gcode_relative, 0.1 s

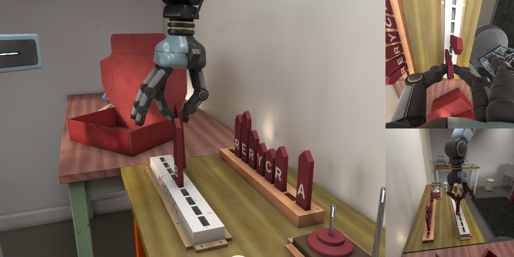R 470 379 189, -5 -6 -100, -63 -77 8, 5, tips 0 -16 175, 30 94 176, 0 12 178, -30 95 177. Base. Camera 933 -273 385, -52 80 -28, 84 54 -3

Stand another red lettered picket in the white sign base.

G91 G1 X0.3 Y-1.7 Z-1.2 A0.0 B0.0 C0.0 S0.0
